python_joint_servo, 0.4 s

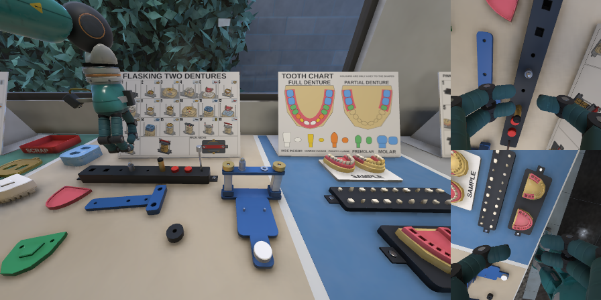R joints 67 100 -49 124 -74 90 22, 333 -360 1042, 0 0 -100, -93 -36 0, 34, tips 0 -27 130, 12 25 130, -12 25 131. L joints 85 56 -81 80 -86 78 51, 535 241 899, -1 -2 -100, 98 18 -1, 24, tips 0 21 129, 12 -20 131, -12 -20 131. Torso joints 485. Base. Head 0 28. Camera 199 0 1069, 88 0 -47, 0 -100 0
right.servo_j([1.176, 1.749, -0.853, 2.164, -1.289, 1.572, 0.387])
right.gripper.move(0.034)
right.move_thumb(0.000, -0.027, 0.130)
right.move_index(0.012, 0.025, 0.130)
right.move_middle(-0.012, 0.025, 0.131)
left.servo_j([1.479, 0.975, -1.412, 1.389, -1.500, 1.359, 0.892])
left.gripper.move(0.024)
left.move_thumb(0.000, 0.021, 0.129)
left.move_index(0.012, -0.020, 0.131)
left.move_middle(-0.012, -0.020, 0.131)
torso.move(0.485)
base.move(0.000, 0.000, 0.000)
head.move(0.000, 0.488)

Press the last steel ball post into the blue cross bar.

right.servo_j([1.176, 1.749, -0.853, 2.165, -1.289, 1.572, 0.388])
right.gripper.move(0.035)
right.move_thumb(0.000, -0.026, 0.130)
left.servo_j([1.434, 0.961, -1.427, 1.347, -1.527, 1.316, 0.842])
left.gripper.move(0.023)
left.move_middle(-0.012, -0.019, 0.131)
